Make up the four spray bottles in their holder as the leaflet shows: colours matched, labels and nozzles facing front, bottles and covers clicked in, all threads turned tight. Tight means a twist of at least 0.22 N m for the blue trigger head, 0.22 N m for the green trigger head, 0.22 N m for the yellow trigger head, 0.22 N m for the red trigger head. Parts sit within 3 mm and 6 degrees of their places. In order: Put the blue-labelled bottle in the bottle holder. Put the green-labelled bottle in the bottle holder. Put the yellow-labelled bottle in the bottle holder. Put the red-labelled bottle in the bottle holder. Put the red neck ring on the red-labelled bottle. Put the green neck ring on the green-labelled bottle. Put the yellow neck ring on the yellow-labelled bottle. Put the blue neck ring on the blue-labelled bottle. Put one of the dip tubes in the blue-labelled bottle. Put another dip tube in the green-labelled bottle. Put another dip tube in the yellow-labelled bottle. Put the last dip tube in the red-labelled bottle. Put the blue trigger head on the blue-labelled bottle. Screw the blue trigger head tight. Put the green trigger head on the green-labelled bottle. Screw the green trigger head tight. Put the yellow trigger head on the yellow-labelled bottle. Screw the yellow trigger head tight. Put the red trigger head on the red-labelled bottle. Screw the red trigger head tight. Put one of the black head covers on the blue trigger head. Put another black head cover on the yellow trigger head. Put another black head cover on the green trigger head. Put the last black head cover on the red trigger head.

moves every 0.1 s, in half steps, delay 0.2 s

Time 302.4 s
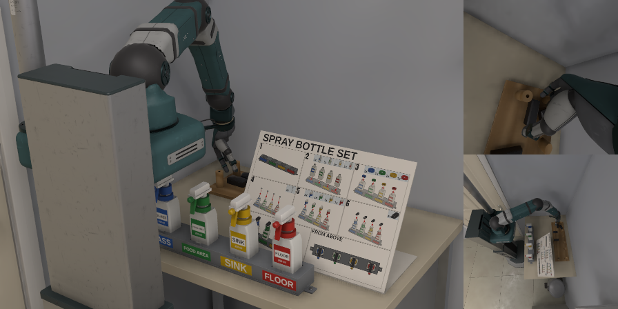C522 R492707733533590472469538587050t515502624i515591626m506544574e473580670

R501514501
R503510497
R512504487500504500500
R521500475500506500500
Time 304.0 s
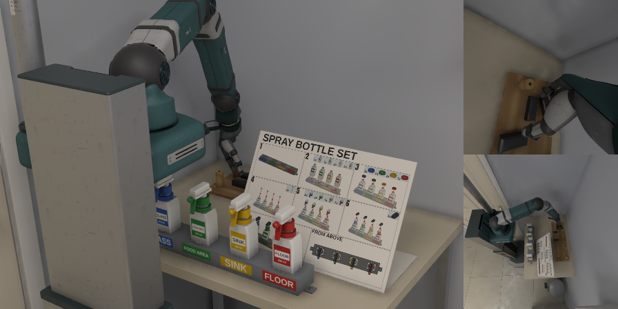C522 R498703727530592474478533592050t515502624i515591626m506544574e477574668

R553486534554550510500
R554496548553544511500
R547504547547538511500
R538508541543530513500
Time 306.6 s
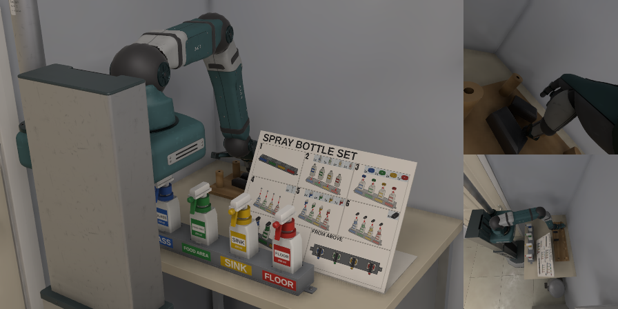C522 R512712738513594531537466587050t515502624i515591626m506544574e486590666

R477500484500496500500
R474500487
R473500488500496500500
R473500491500496500500
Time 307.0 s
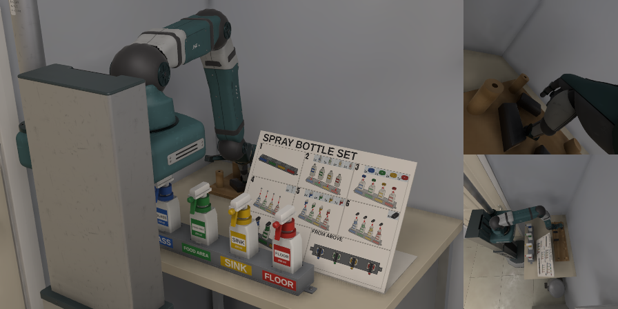C522 R508712734513594532535466587050t515502624i515591626m506544574e485588667

R473500494500496500500
R482500496
R493500499
R501496501
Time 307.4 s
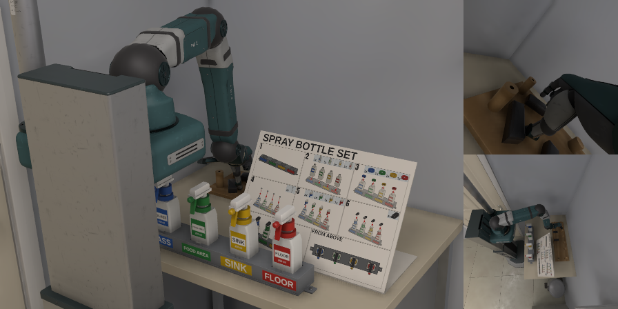C522 R502712732512594532533466588050t515502624i515591626m506544574e482587668

R506490503
R506476503
R501462499497500500500
R493460487489496500500
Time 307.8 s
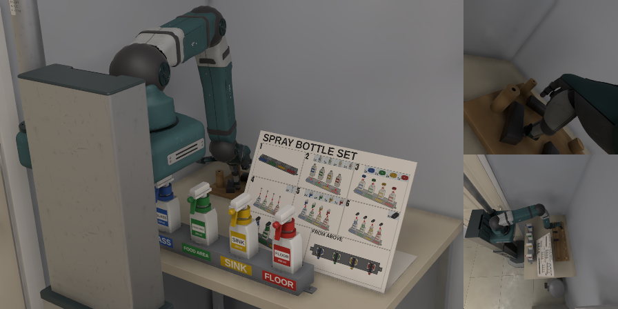C522 R502711732512594532532466588050t515502624i515591626m506544574e482586668

R482470478477492501500
R470484477467488500500
R464494483463484501500
R467498494466484501500
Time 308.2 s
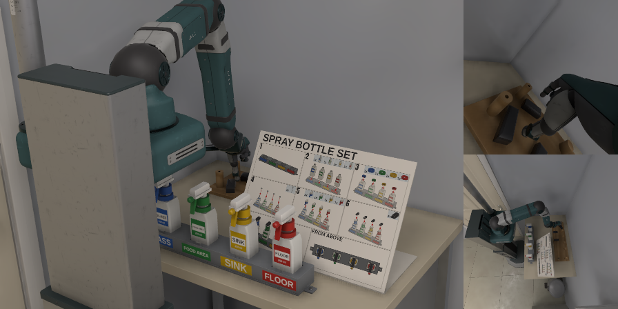C522 R500704729511596525530473591050t515502624i515591626m506544574e481576667

R477500503472486501500
R486506506480490501500
R495510506
R499508501497498500500
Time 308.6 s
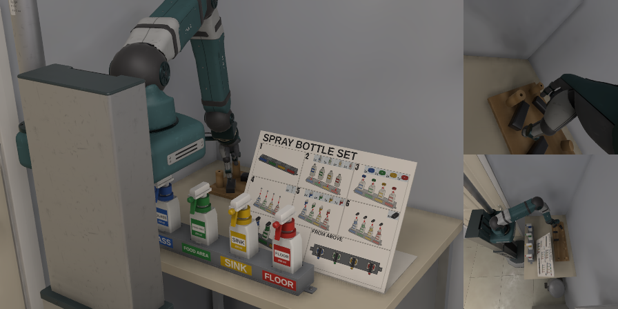C522 R494704727509599505521493598050t515502624i515591626m506544574e478570667

R500504500
hold
hold
hold
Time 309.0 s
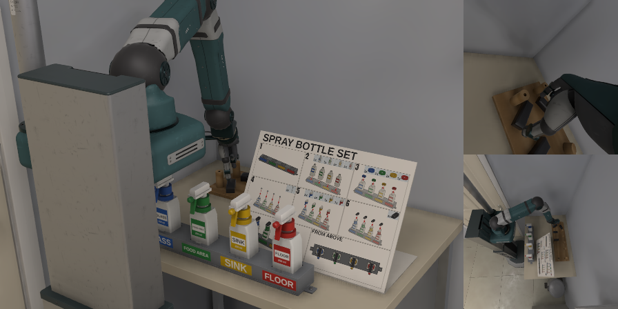C522 R493705727509600498518500598050t515502624i515591626m506544574e477571667

R496514499498492496500
R493528496498486490500
R493534496500484489500
R494532497500488492500
R499526499
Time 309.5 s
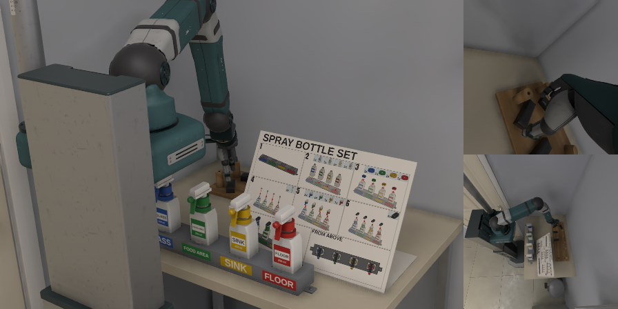C522 R492708727512599498513500599050t515502624i515591626m506544574e477574668

R499522499
R500516500
R500510500
hold
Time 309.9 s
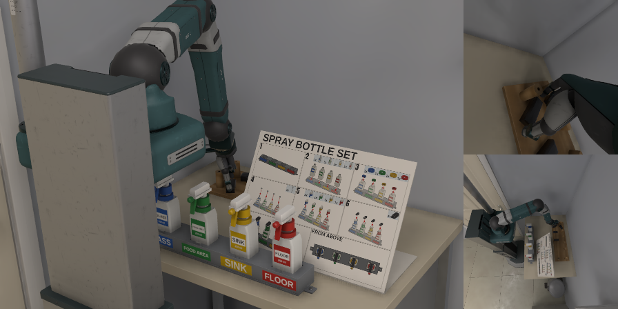C522 R492714727516599499507500600050t515502624i515591626m506544574e477579669

hold
Rt500505500i500497500
hold
Rt500505500i500496500
Rt500505500i500497500
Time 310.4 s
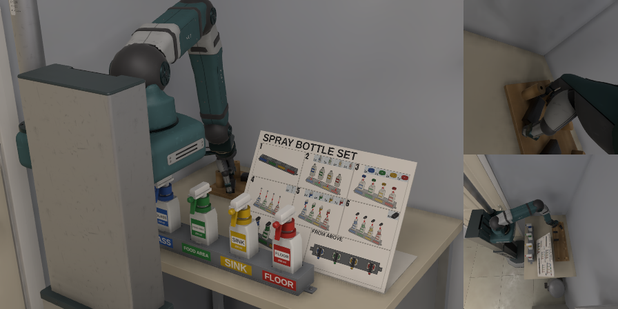C522 R492715727516599499507500600047t515504624i515590626m506544574e477580669

Rt500504500i500496500
Rt500504500i500496500
Rt500504500i500496500
Rt499500500i500500499
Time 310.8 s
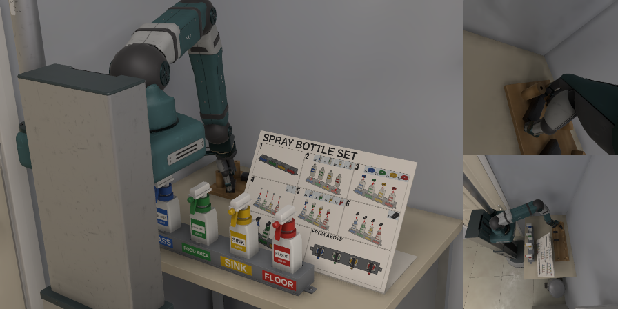C522 R492715727516599499507500600039t515510624i515585626m506544574e477580669

Rt500503500i500498500m500500498
Rm500500497
Rt500505500i500496500m500500497
R501500499500510508500t500504500m500500497
R503502500502522516500i500496500m500500497
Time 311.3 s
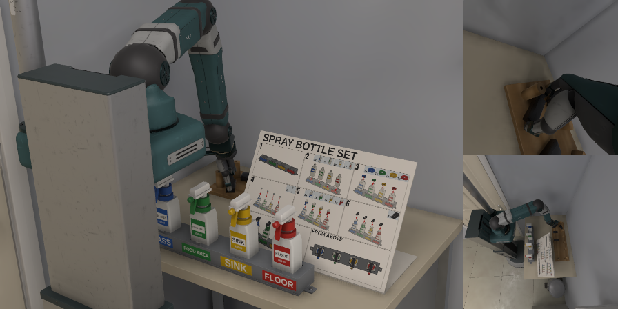C522 R492715727516599499507500600039t515511624i515585625m506544572e477580669

R504500501503528520500
R504500498503528520500m500500498
R504500498502518513500t501503500
hold
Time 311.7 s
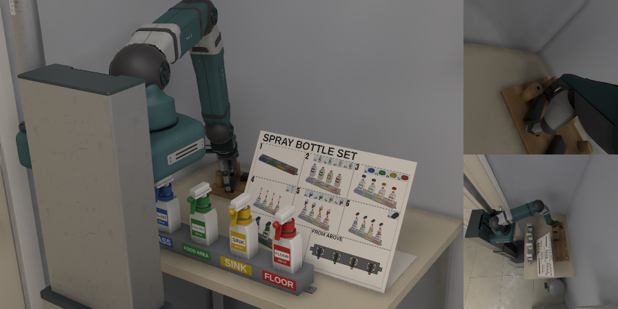C522 R492715727505600499523500597038t515511624i515585625m506544569e477580669

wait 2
Rt501508500i501492500
R500498500t501515499i501485499m500500499
R499480499t501519497i501481498m500500497
R500454494
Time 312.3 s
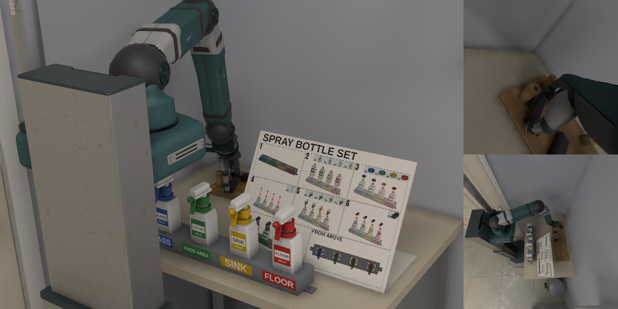C522 R492715727501600499528500596038t515511624i515584625m506544568e478580669

R505426480500502500500t501519497i502481498m500500497
R510406463501506501500m500501498
R507390449506510503500m500501498
R498382441510516507500
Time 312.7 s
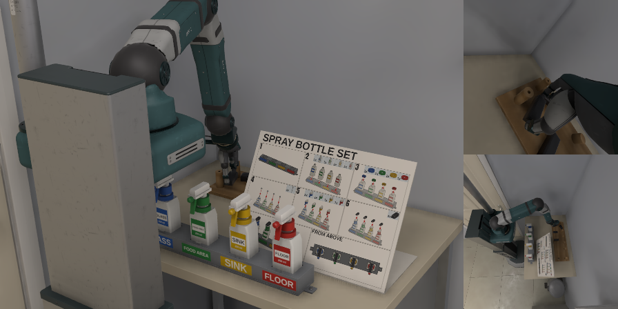C522 R493707725501600499528500596036t515512624i515584625m506544565e478571667

R490378438513520510500
R483378440513520512500
R479378444510520515500
R474378448506520517500
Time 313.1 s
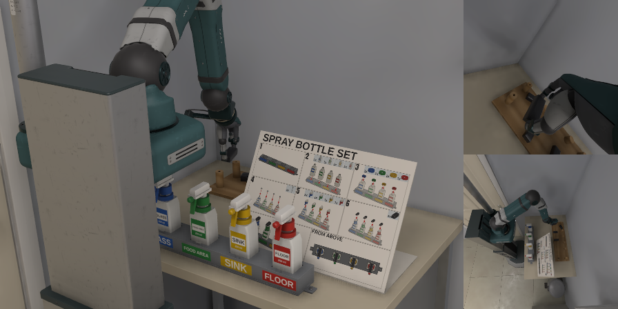C522 R492683713498600507538495592037t515512624i515584625m506545563e477548657

R473378450502518518500
R473380450498516517500
R479392455495514514500
R485412461495510511500
